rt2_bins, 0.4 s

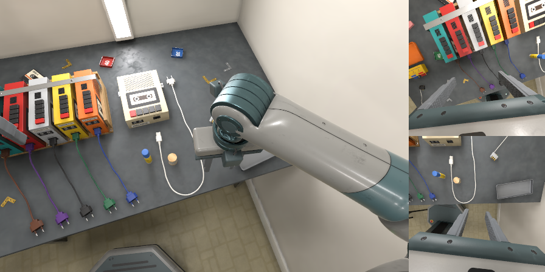R 446 -363 218, -1 -1 -100, 5 -100 1, 50. L 537 166 233, 0 0 -100, 0 -100 0, 128. Camera 288 -272 729, 42 -11 -90, -10 -99 8

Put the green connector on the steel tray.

0 153 201 120 129 128 138 155 117 198 136 128 128 128 0
